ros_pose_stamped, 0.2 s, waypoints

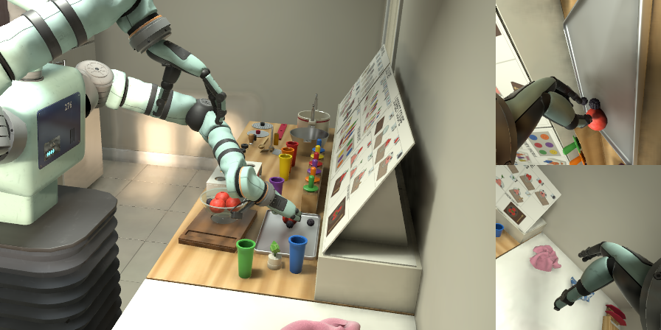R 480 -290 463, 0 0 -100, 100 0 0, 81, tips 13 -10 103, 18 89 104, 3 90 105. L 600 243 41, 14 77 -62, -96 26 11, 15, tips 13 -20 104, 13 -59 105, 5 -37 62. Base. Camera 717 -1072 697, -17 92 -36, 98 19 3
right_pose: {position: {x: 0.4799, y: -0.2903, z: 0.4629}, orientation: {x: -0.707, y: -0.707, z: -0.001, w: 0.000}}
right_gripper: {position: 0.0806}
right_thumb: {thumb_x: 0.0126, thumb_y: -0.0104, thumb_z: 0.1033}
right_index: {index_x: 0.0178, index_y: 0.0890, index_z: 0.1043}
right_middle: {middle_x: 0.0034, middle_y: 0.0896, middle_z: 0.1053}
left_pose: {position: {x: 0.6001, y: 0.2429, z: 0.0410}, orientation: {x: -0.526, y: 0.729, z: 0.302, w: 0.317}}
left_gripper: {position: 0.0153}
left_thumb: {thumb_x: 0.0125, thumb_y: -0.0199, thumb_z: 0.1043}
left_index: {index_x: 0.0130, index_y: -0.0591, index_z: 0.1053}
left_middle: {middle_x: 0.0055, middle_y: -0.0366, middle_z: 0.0621}
base: {forward: 0.0000, left: 0.0000, turn_left: 0.000}

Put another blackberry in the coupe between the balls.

right_pose: {position: {x: 0.4803, y: -0.2905, z: 0.4626}, orientation: {x: -0.707, y: -0.707, z: 0.000, w: 0.000}}
left_pose: {position: {x: 0.5993, y: 0.2429, z: 0.0251}, orientation: {x: -0.526, y: 0.729, z: 0.302, w: 0.317}}
left_gripper: {position: 0.0152}
left_thumb: {thumb_x: 0.0126, thumb_y: -0.0197, thumb_z: 0.1046}
left_index: {index_x: 0.0130, index_y: -0.0584, index_z: 0.1053}
left_middle: {middle_x: 0.0055, middle_y: -0.0368, middle_z: 0.0625}
base: {forward: 0.0000, left: -0.0001, turn_left: 0.000}
